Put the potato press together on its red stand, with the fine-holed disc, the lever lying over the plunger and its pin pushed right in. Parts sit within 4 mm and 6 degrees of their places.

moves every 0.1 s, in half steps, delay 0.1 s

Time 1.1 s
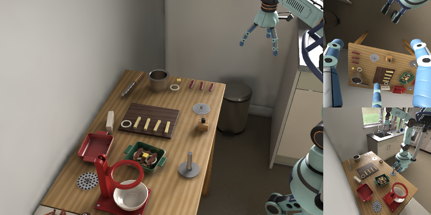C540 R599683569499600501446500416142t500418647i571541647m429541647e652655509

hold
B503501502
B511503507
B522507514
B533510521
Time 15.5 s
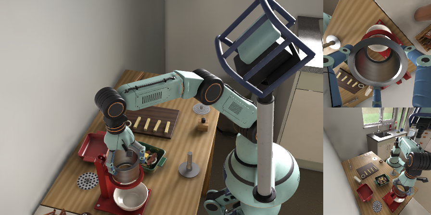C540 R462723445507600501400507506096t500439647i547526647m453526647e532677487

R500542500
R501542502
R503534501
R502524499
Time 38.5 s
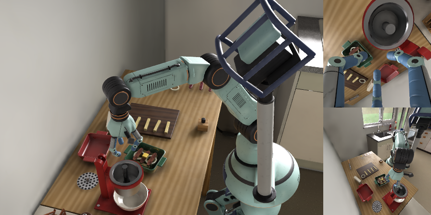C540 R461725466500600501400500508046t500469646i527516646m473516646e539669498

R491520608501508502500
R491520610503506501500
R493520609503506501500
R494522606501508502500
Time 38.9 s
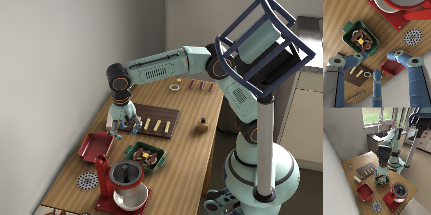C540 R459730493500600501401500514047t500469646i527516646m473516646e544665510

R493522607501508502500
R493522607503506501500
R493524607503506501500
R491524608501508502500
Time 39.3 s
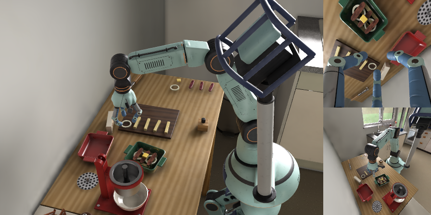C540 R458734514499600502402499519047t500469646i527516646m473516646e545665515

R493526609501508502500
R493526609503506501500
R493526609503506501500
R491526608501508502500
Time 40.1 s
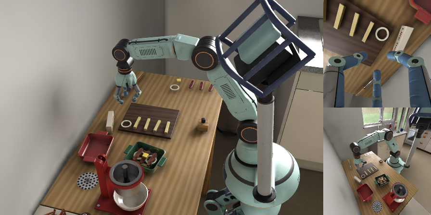C540 R455746565498600502405497530047t500469646i527516646m473516646e536672532

R493530607501508502500
R493530607503506501500
R494530604503506501500
R494532604501508502500
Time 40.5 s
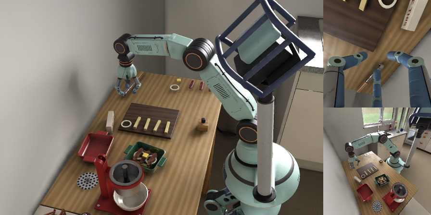C540 R453752586497600503406496534047t500469646i527516646m473516646e531679540

R493536607502508504500
R492538605502506504500
R492536601501504502500
R493534592
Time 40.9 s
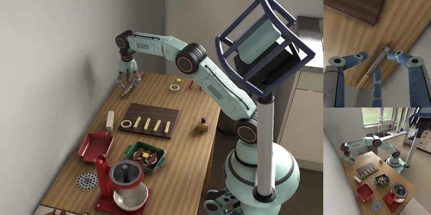C540 R452761611496600503408495539047t500469646i527516646m473516646e524696557

R496528569503502501500
R496520543
R498510520
hold
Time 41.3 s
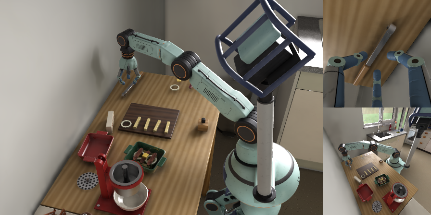C540 R451765622495600503409494540047t500469646i527516646m473516646e521708565

R500500500500500500500
hold
hold
R501508502t500504500i496498500m504498500
R500520506499500498500
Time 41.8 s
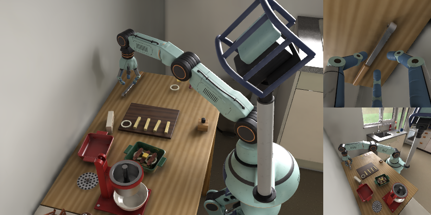C540 R451765622495600503409494540047t500469646i527516646m473516646e521709565

R500534506t500504500m504498500
R500542504498500496500t500504500i496498500m504497500
R501534502t500504500i497498500m504497500
R500526500497500499500t500504500i497498500m504498500
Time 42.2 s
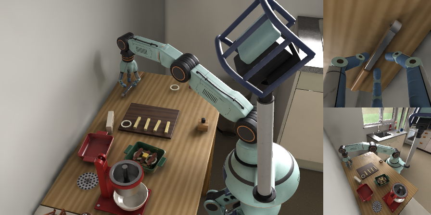C540 R451773623498600502408497540035t500474646i523513646m478513646e520713566

R500512500t500504500i496498500m504498500
Rt500504500i496498500m504498500
Rt500504500i496498500m504498500
Rt500504500i496498500m504497500
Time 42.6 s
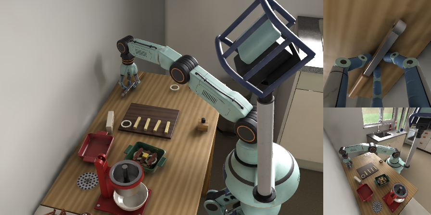C540 R451775623498600501408497540025t500479646i519511646m483510647e519714567

Rt500504500i496498500m504497500
Rt500499500i496497500m500499500
Ri496497500
Ri496497500
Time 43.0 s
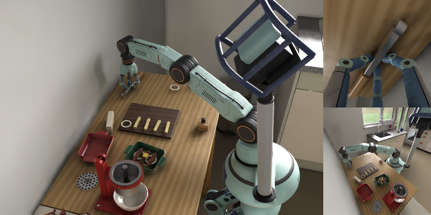C540 R451775623498600501408497540020t500481647i515510647m485509647e519714567

Ri496497500
Ri495497500
Ri495496500
Rt500505499i495496497m506497498
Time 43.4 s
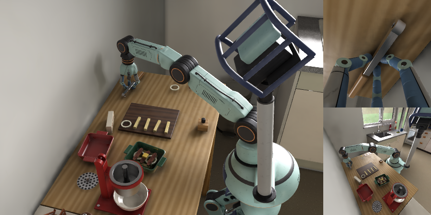C540 R451775623498600501408497540019t500479647i512508647m484509647e519714567

Rt500514494i485490489m517491491
Rt500523488i476484480m526485482
Rt500525486i476482479m523485482
Rt500526485i479482481m518486485
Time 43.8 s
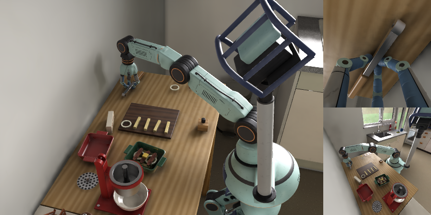C540 R451776623498600501408497540007t500481646i505506644m493506643e519714567

R500496500i480482482m521486483
R499482498
R500466494t500525486
R501450471500502500500
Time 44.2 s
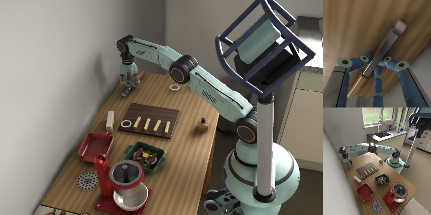C540 R451774623498600501408497540007t500481646i504506644m494506643e519714567

R503436445500506500500i481481482
R506436422499512498500
R506444411499518498500
R504450405499522498500
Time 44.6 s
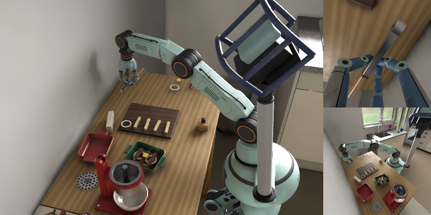C540 R452762613498600501410497544007t500481646i505506644m494506643e522700559

R505454403498526501500i482480483
R507456402498526501500
R506458404497526499500t500524486i477483479
R505460403497526499500
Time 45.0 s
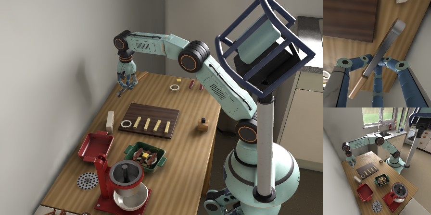C540 R453751589498600501422497562007t500481646i505506644m494506643e530681543

R505464403497526499500
R506464400497526499500t500524487
R506464400497526499500
R504466401497524499500
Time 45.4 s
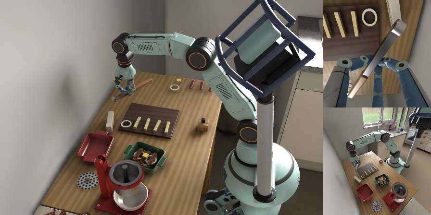C540 R454743567498600500436498577007t500481646i505506644m494506643e536672532

R504468401497524499500
R506468400499526498500
R506468400499526498500
R506470400497526499500
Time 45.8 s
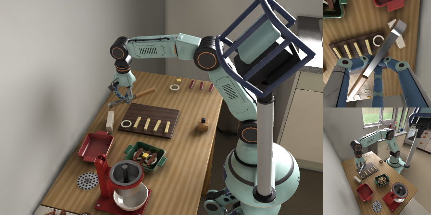C540 R455736544498600500452499588007t500481646i505506644m494506643e541668523

R506470400497526499500
R504470401497526499500
R503472399497526499500
R505472398497526499500
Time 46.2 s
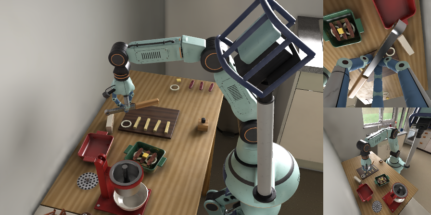C540 R456731525499600499468500595007t500481646i505506644m494506643e543666519

R507472397497526499500
R506474400497526499500
R504476401497526499500
R505476398497526499500
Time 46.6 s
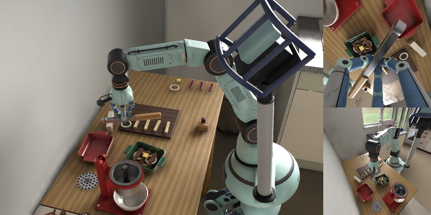C540 R457725502499600498487502599007t500481646i505506644m494506643e544665513

R505476398497526499500
R505478398497526499500
R505480398499524498500
R505480398499522498500
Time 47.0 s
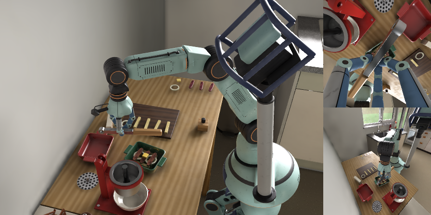C540 R458720479499600497508503600007t500481646i505506644m494506643e541667505

R505484398497522499500
R504488401498516501500
R505496413500510500500
R503506438
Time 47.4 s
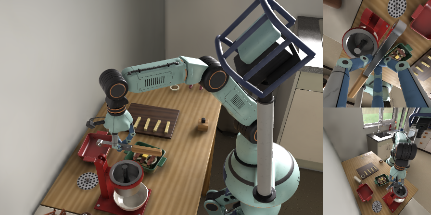C540 R459716454499600497523503597007t500481646i505506644m494506643e535673493

R501514467
R502510488
hold
R500498500498500501500
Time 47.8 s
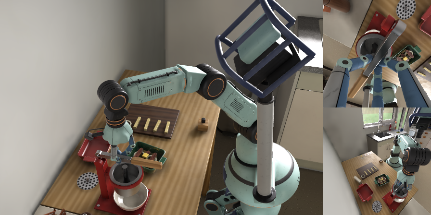C540 R459719448499600497525503597007t500481646i505506644m494506643e534675490

hold
hold
R501504502499502498500
R500508504
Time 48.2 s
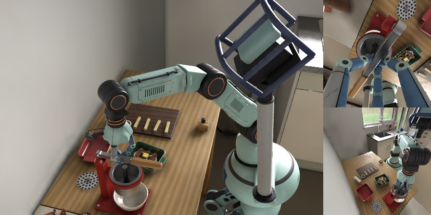C540 R459719448500600496525504597007t500481646i505506644m494506643e534675491

R499512503
R501514502499500498500
R501516502
R500520500
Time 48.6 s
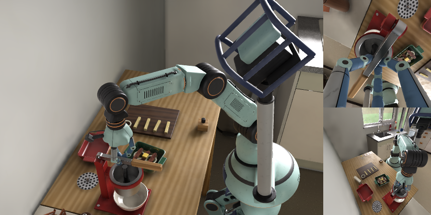C540 R459722448501600496526504597007t500481646i505506644m494506643e534674491

R500520500
R500518500
R500510500
hold
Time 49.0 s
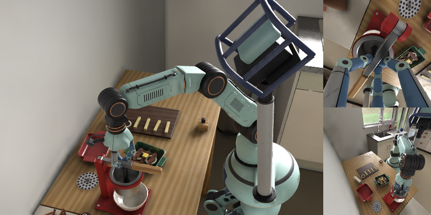C540 R459727448501600496526504597007t500481646i504506644m494506643e534674492

hold
R503500501t500518491i482487486m516489488
Rt500506498i493495496m506496497
R500498500t500499500i501500500m499500500
Rt500497500i503501500m497501500
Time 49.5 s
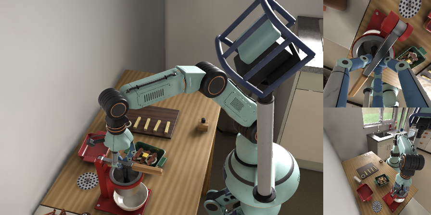C540 R459727448501600496526504597008t500481646i505506645m494506643e535674492

Rt500496499i504502499m496502499
Rt500492500i513506501m489505502
Rt500492500i515506502m488505503
Rt500498500i512504502m490504503
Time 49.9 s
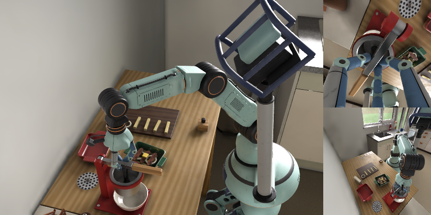C540 R459726448501600496526504597019t500475646i510509644m489509644e534674492

Rt500502500
Rt500503500m497501500
Rm498500500
hold
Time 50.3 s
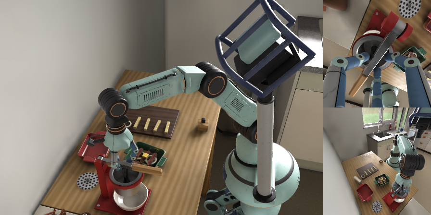C540 R459726448501600496526504597035t500474646i522513646m479513646e534674492

hold
R500484500t500495500i505502500m495503500
R502468504
R513460516i504502500
R526460532t500499500
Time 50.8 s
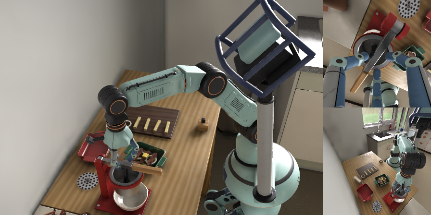C540 R460722449501600496526504597043t500469646i526514647m474515646e535673492

R546480554
R560504571502500499500
R567516578
R565522579
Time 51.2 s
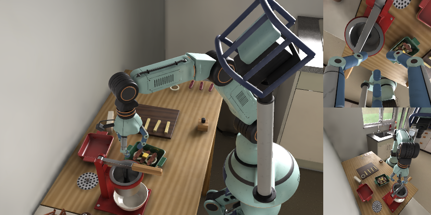C540 R469719459501600496526504597045t500469646i527515647m473515646e545665500

R565524577502502499500
R565526577
R564526575
R564526575502500499500
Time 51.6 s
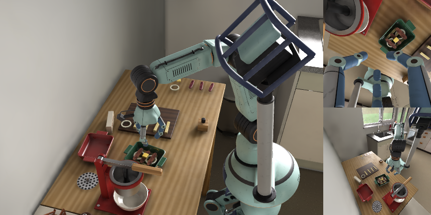C540 R483724476500600497527503596045t500469646i527515647m473515646e563657512

R565528577
R565528577
R564530575503502501500
R563530573
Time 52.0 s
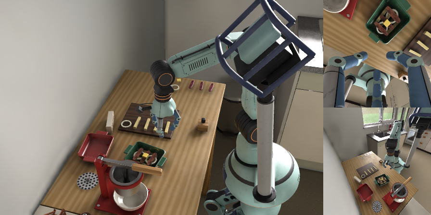C540 R499732495500600497527503596045t500469646i527515647m473515646e584654519

R564532575
R564532575
R561532574
R561534574504500498500
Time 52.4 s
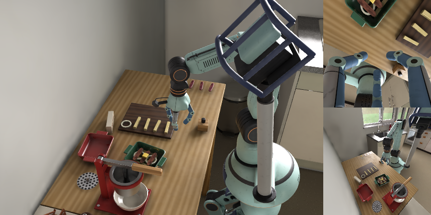C540 R514739512500600498527502596045t500469646i527515647m473515646e599654517

R561536574504502498500
R561538574
R560538572
R560540571
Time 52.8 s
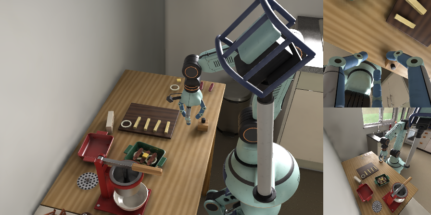C540 R526746526500600499528501596045t500469646i527515647m473515646e606655510

R555540566
R549538560
R534530546
R521522530
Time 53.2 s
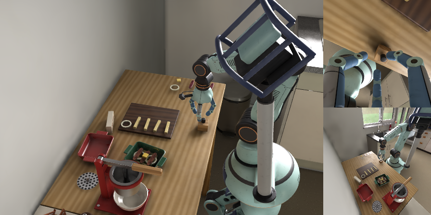C540 R538755541500600499528501596045t500469646i527515647m473515646e604656498

R511512515
hold
hold
hold
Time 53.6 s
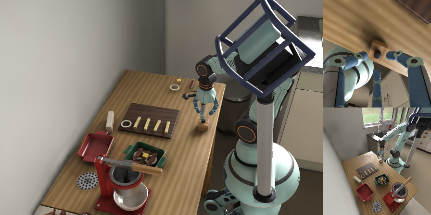C540 R541758545500600499528500596045t500469646i527515647m473515646e601656496

R498516501t500505500i496498500m504498500
R499534503501500502500
R499540503t500505500i496498500
R500536500t500505500i496498500m504498500
